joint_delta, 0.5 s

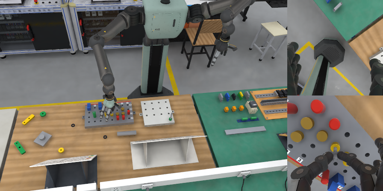R joints 84 50 -100 69 -75 2 150, 585 -427 83, 0 0 -100, 76 -65 0, 6, tips 0 -12 145, 23 78 145, 0 11 147, -23 81 144. L joints 153 58 -134 127 -83 30 -76, 404 328 354, 0 0 -100, 72 -69 0, 126, tips 0 76 145, 23 -74 147, 0 -74 147, -23 -74 147. Torso joints 784. Base. Camera 1535 -375 1379, -63 11 -77, 13 99 4

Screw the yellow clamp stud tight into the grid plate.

R499501500500500500500524t500487499i500518489m500512500r500519487 B500500500
